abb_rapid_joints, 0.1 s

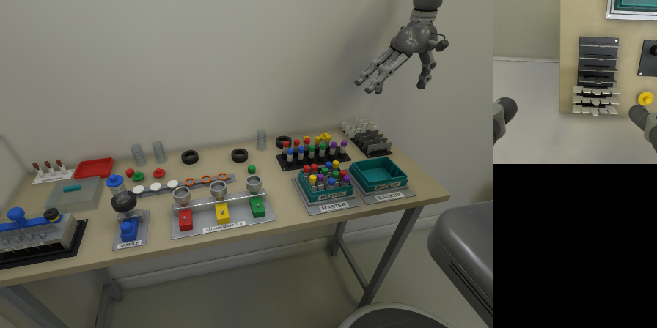R joints 10 22 6 95 -23 75 -115, 603 -54 209, 0 0 -100, -1 100 0, 122, tips 0 -75 176, 30 125 157, 0 70 178, -30 125 157. Torso joints 721. Base. Camera -103 547 554, 77 -12 -62, -18 -98 -4
MoveAbsJ [10.4,21.5,5.9,95.4,-23.4,74.7,-115.0], vmax, fine, tool0;
g_MoveTo 121.7;
Set_thumb [0.0,-74.9,176.3];
Set_index [30.3,124.8,156.8];
Set_middle [0.0,70.1,178.1];
Set_ring [-30.3,124.8,156.8];
Set_torso [721.2];
Set_base [0.0,0.0,0.0];

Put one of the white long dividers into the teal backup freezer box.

MoveAbsJ [9.1,22.6,6.7,96.9,-22.2,71.4,-112.4], vmax, fine, tool0;
g_MoveTo 110.6;
Set_thumb [0.0,-71.9,177.3];
Set_index [30.3,120.8,159.8];
Set_middle [0.0,57.1,179.1];
Set_ring [-30.3,120.8,159.8];
